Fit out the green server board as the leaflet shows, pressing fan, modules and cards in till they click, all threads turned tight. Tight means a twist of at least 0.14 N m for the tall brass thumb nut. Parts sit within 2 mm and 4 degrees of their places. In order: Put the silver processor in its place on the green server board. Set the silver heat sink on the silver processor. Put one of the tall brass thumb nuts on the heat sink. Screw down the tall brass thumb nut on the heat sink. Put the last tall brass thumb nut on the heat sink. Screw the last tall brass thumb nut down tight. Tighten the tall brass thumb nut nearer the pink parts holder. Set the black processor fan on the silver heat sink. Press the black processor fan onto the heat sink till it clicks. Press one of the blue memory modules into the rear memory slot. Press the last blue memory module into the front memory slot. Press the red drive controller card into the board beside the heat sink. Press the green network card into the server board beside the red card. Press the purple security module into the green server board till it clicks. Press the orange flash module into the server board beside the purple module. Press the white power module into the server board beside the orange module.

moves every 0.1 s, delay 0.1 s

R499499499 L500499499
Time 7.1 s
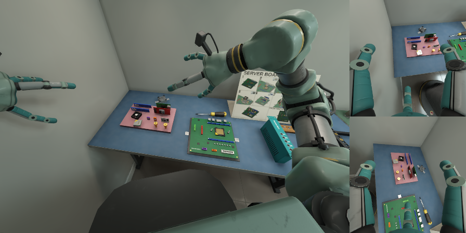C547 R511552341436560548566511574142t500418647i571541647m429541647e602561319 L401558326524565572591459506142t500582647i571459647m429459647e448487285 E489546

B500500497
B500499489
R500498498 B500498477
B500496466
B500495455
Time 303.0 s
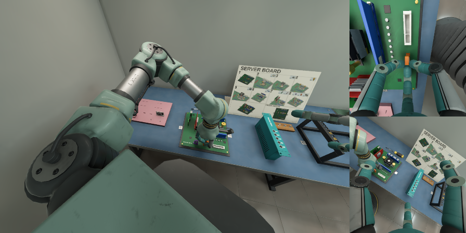C549 R591553294494560580599511499142t500418647i571541647m429541647e634561211 L537633324505600502529500404005t500512645i510491647m496497642e478545355 E538548

Lt500508501i506499500m491495503
Lm490495503
Lt500503501m493496502
L500499499500499502500m495498502
L501498499501499506500i501501500
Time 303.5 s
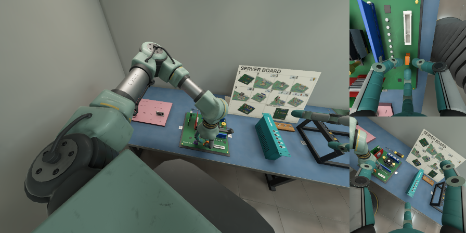C549 R591553294494560580599511499142t500418647i571541647m429541647e634561211 L537633324505600502529500404020t500519646i516490647m486492645e478545355 E538548

L503498499502499510500m497499501
L504497499502499513500
L505497498502499514500
L504498499502499514500
L504498499502500514500
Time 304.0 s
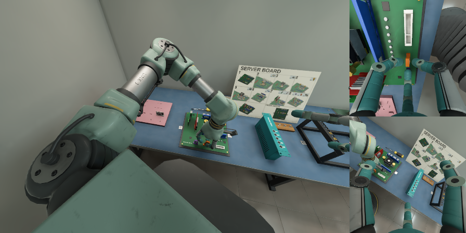C549 R591553294494560580599511499142t500418647i571541647m429541647e634561211 L538633324490599504530507405022t500519646i517491647m483491646e488542352 E538548

L503498499502500514500
L503498499502500512500
L501498499501499508500
L500498499
hold
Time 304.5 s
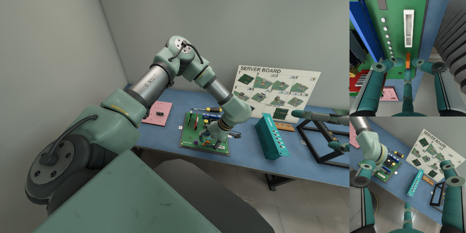C549 R591553294494560580599511499142t500418647i571541647m429541647e634561211 L539632324474596506529514405022t500519646i517491647m483491646e500539346 E538548

hold
hold
L499499500
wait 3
L499500501t500497500i496502499m504502500
Lt500496500i495503499
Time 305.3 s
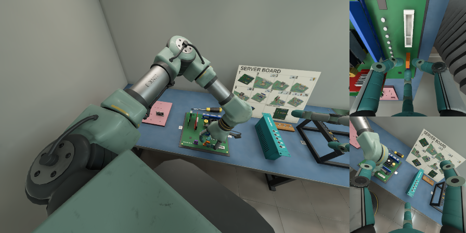C549 R591553294494560580599511499142t500418647i571541647m429541647e634561211 L539632324473596506529514405022t500519646i517491647m483491646e501539346 E538548

Lt500496500i495503500m504502500
Lt500496500i496502500m505502500
Lt500496500i496502500m504502500
Lt500501500i495502500m504502500
Li496502500m505503500
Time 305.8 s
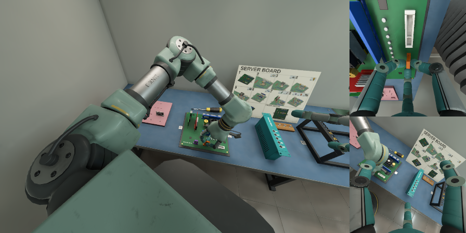C549 R591553294494560580599511499142t500418647i571541647m429541647e634561211 L539632324473596506529514405010t500514647i511494647m489493647e501539346 E538548

Li500500499
Li501500499m505503500
Lt500494498i492505496m507504496
Lt500484492i479512487m519511486
Lt500480489i474515481m524514480
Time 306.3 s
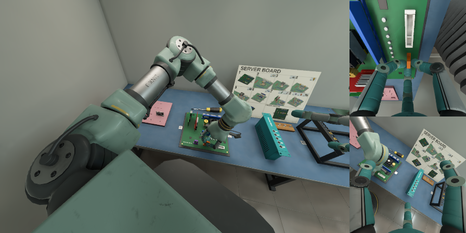C549 R591553294494560580599511499142t500418647i571541647m429541647e634561211 L539632324473596506529514405006t500515646i509495646m494496647e501539346 E538548

Lt500478487i473516478m526515477
Lm525514478
Lm524514479
Li474516478
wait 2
L497498500500500495500t500478486i473517476m525514478
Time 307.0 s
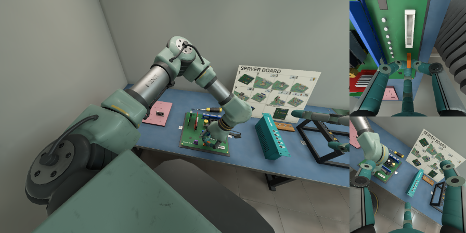C549 R591553294494560580599511499142t500418647i571541647m429541647e634561211 L539632324473596506529514405000t500513646i506496645m496498645e501539346 E538548

L495498500499500491500
L493498500498499487500
L492498501497499485500
L492499501497499485500
L493500500497499485500
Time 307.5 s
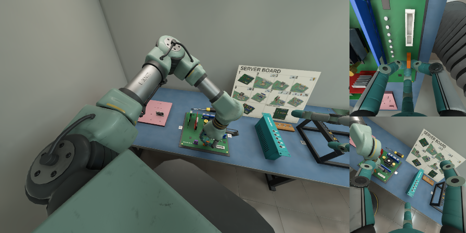C549 R591553294494560580599511499142t500418647i571541647m429541647e634561211 L538632324484599504531509405000t500513645i506496645m496498645e492540349 E538548

L493500500498499485500
L494501500498499486500t500475484i469519471m527516474
L495501500498499490500t500473481i466521466m530518469
Lt500470478i464522461m533519465
L498500499500500498500
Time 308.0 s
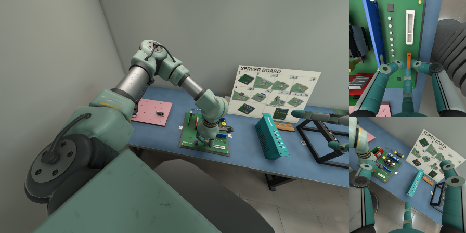C549 R591553294494560580599511499142t500418647i571541647m429541647e634561211 L537632324506600500533498406000t500512645i506496645m497498645e478543354 E538548

hold
hold
hold
hold
L500499499501501500500
L500498499501502501500
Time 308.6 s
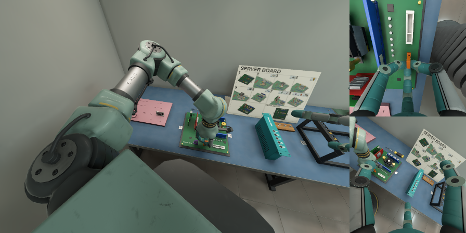C549 R591553294494560580599511499142t500418647i571541647m429541647e634561211 L537632324507600501533498406000t500512645i506496645m497498645e477544355 E538548

L500499499501502501500i464523460m532519466
Lt500473481i466522464m530518470
L499501500t500478486i471520472m525515478
L499502500t500476485i470521470m526516476
L499503499t500473482i467522465m529518471
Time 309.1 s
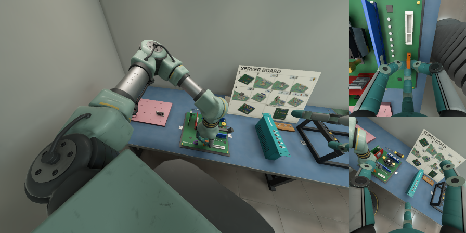C549 R591553294494560580599511499142t500418647i571541647m429541647e634561211 L537632324506600501531500405000t500512645i506496645m496498645e478543355 E538548

L499504499t500470478i464523459m532519466
hold
Li465523460m532519467
Lt500471479
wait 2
L500502499500501500500
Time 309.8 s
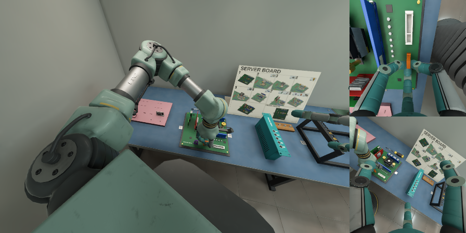C549 R591553294494560580599511499142t500418647i571541647m429541647e634561211 L537633324506600501531500405000t500512645i505496645m496498645e478544355 E538548

L500501499
L500501499500502500500
hold
hold
L500502499
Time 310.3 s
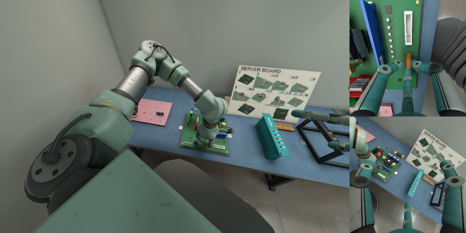C549 R591553294494560580599511499142t500418647i571541647m429541647e634561211 L537633324506600501529500404000t500512645i505496645m496498645e478544355 E538548

L500503499
Li465524460m532518468
L500504499
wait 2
L500505499
L500507499
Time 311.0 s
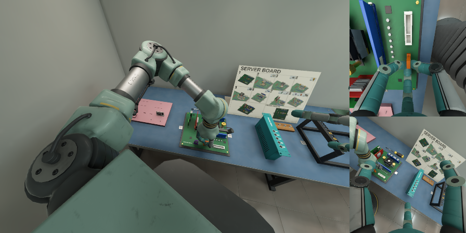C549 R591553294494560580599511499142t500418647i571541647m429541647e635561211 L537633324506600501529500404000t500512645i505496645m496498645e479544355 E538548

L500509499
L500510499t499471479i465525459
Li465522463m534520463
hold
L501509499
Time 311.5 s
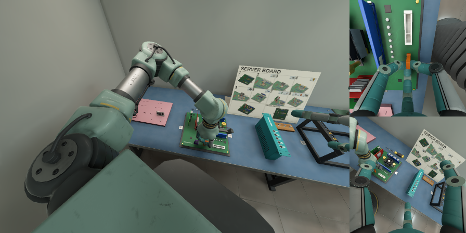C549 R591553294494560580599511499142t500418647i571541647m429541647e635561212 L538633325507600502529500404000t500511644i505495645m496497645e479545355 E538548

hold
hold
L501506499t500473481i466523464m533520464
L501504499t500474483i467523466m532520466
L500502499
L500500499t500475483i468522467m531519467
